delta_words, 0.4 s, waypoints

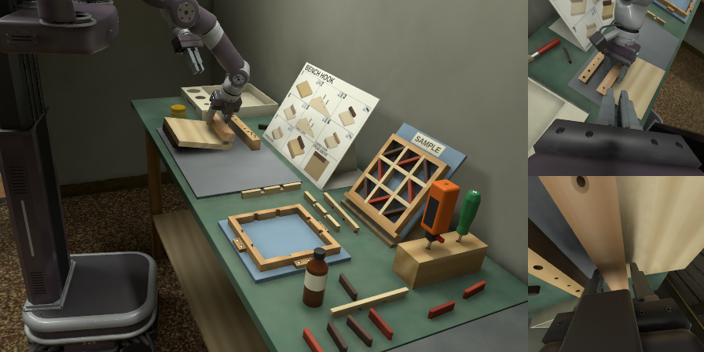R -129 577 1531, -34 87 35, -90 -19 -38, 50. L -203 418 1601, 42 79 -45, -69 -5 -73, 11. Base. Camera 637, 3 45 89, 100 -6 0

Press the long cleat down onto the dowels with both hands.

R right 14 up 37 near 13 cw 8 close 40 L right 48 down 63 near 23 tipaway 2 ccw 9 tipleft 13 close 11 B500500500
